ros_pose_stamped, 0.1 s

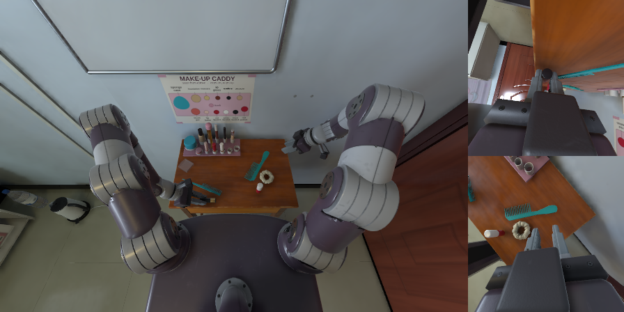R 462 -238 919, 26 46 -85, 86 -50 -1, 27. L 261 140 796, 0 -70 -71, 100 0 0, 18. Base. Head 0 57. Camera 12 1 1548, 54 0 -84, 0 -100 0
right_pose: {position: {x: 0.4616, y: -0.2377, z: 0.9188}, orientation: {x: -0.834, y: -0.478, z: -0.236, w: 0.142}}
right_gripper: {position: 0.0271}
left_pose: {position: {x: 0.2609, y: 0.1405, z: 0.7956}, orientation: {x: 0.653, y: 0.654, z: -0.268, w: 0.271}}
left_gripper: {position: 0.0182}
base: {forward: 0.0000, left: 0.0000, turn_left: 0.000}
head: {pan: 0.001, tilt: 0.998}

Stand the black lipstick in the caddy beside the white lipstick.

right_pose: {position: {x: 0.4614, y: -0.2380, z: 0.9190}, orientation: {x: -0.834, y: -0.478, z: -0.237, w: 0.142}}
left_pose: {position: {x: 0.2498, y: 0.1404, z: 0.8181}, orientation: {x: 0.675, y: 0.636, z: -0.288, w: 0.239}}
left_gripper: {position: 0.0000}
head: {pan: 0.003, tilt: 0.997}
